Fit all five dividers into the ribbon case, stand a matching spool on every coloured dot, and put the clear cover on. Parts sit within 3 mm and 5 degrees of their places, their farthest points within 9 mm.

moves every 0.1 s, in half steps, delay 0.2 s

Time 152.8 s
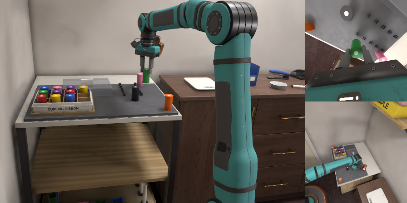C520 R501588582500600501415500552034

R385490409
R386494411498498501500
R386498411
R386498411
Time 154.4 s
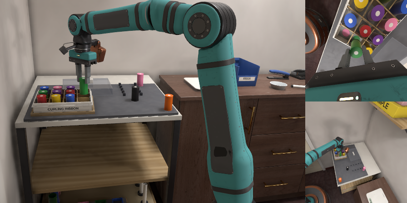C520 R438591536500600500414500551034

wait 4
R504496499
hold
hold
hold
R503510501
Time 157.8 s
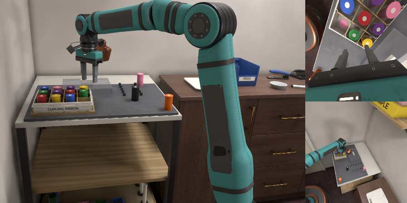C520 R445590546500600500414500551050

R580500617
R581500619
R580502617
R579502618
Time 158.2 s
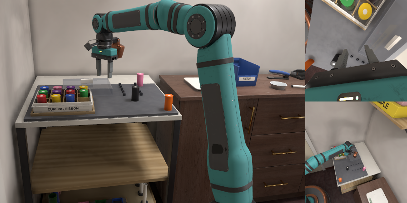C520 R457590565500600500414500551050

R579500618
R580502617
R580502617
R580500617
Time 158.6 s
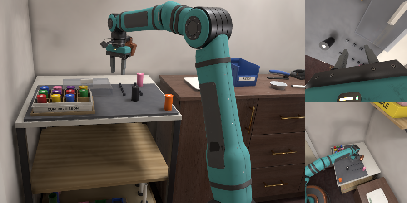C520 R471591584500600500414500551050

R576502615
R572504608
R564510594
R554518579
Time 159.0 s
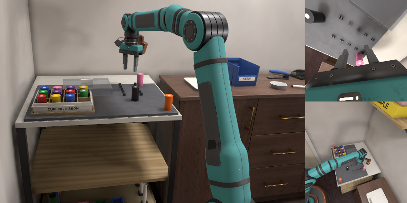C520 R484592604500600500414500551050

R540524558
R524528535
R513522515
hold
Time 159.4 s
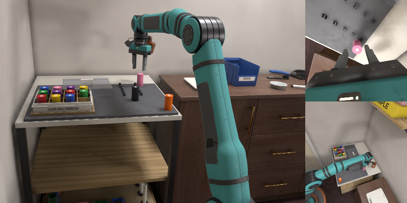C520 R494594618500600500414500551050

hold
hold
hold
hold
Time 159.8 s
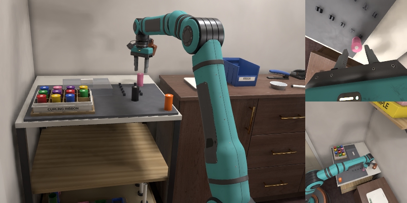C520 R495597620500600500414500551050

hold
R499498498
R498498497
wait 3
R499508498
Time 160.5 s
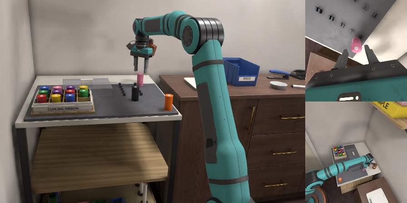C520 R495598620500600500414500551050

R499518498501500502500
R499528498
R501530497
R501526497
R501520497
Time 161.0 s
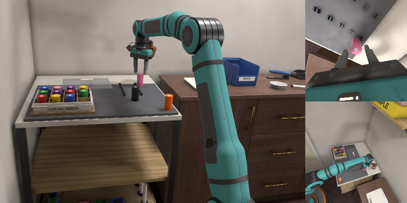C520 R495600620500600500414500551050

hold
hold
R500498500
R500498500
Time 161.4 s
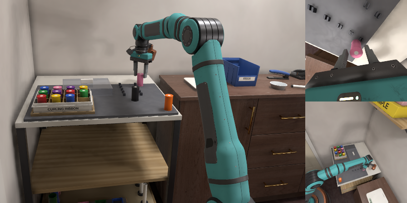C520 R495605620500600500414499551050

hold
hold
R501498497500500500478
hold
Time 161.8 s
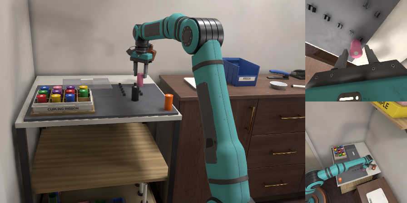C520 R495605620500600500414499551050

hold
hold
R501486497
R499468496
R494444487
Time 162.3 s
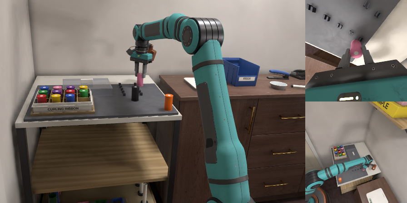C520 R495605620499600500414499551034

R485426471
R473420446
R460422421
R450436399
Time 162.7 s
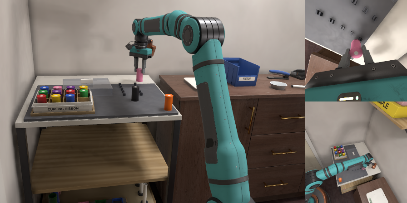C520 R493596618500600500414500551034

R441452385
R439468379
R435478377
R437486376
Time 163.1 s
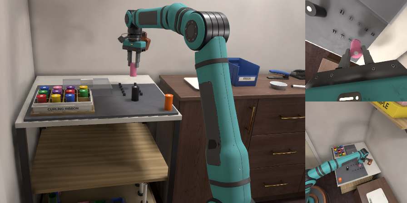C520 R485586602500600501414499551034

R437490376
R437494376
R437496376
R436496374
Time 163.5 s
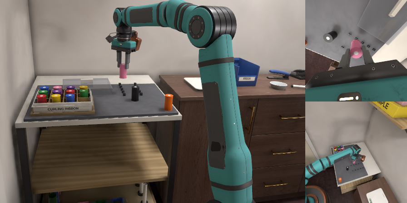C520 R474584582500600501414500551034

R437496373
R437494373
R438494375
R437494376
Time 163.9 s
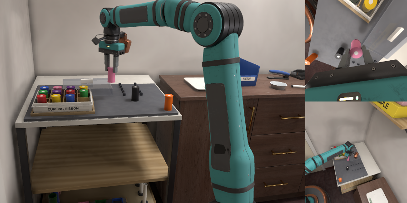C520 R462584561500600501414500551034

R437496376
R439498379
R444502386
R452512402
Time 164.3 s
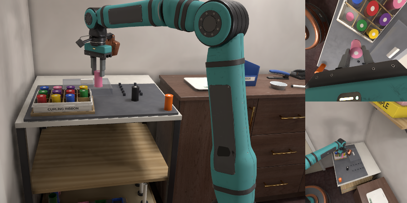C520 R452584544500600501414499551034

R463524421
R474532445
R486534469
R495526486
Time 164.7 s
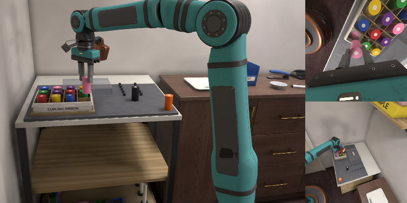C520 R443587525500600501414500551034

hold
hold
hold
hold
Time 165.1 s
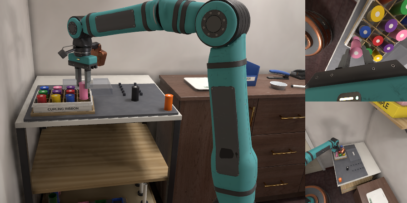C520 R441591523500600500414500551034

hold
hold
R504498499
R506498501
hold
R503496501
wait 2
